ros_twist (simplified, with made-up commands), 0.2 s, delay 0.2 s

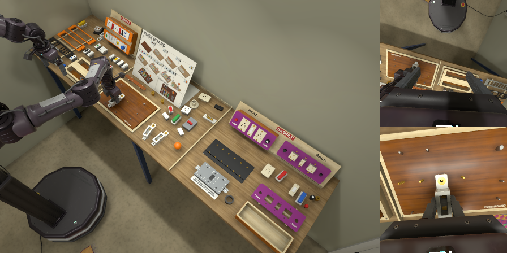R 575 -205 56, 0 0 -100, -21 -98 0, 31. L 444 -19 330, 0 0 -100, 0 100 0, 110. Base. Camera -35 -1055 1270, 46 26 -85, 50 -87 0

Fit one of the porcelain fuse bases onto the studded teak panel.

right_twist: {linear: {x: 0.002, y: 0.004, z: -0.018}, angular: {x: 0.00, y: 0.00, z: 0.00}}
right_gripper: {position: 0.000}
left_twist: {linear: {x: 0.000, y: 0.000, z: 0.000}, angular: {x: 0.00, y: 0.00, z: 0.00}}
left_gripper: {position: 0.110}
cmd_vel: {linear: {x: 0.000, y: 0.000}, angular: {z: 0.00}}
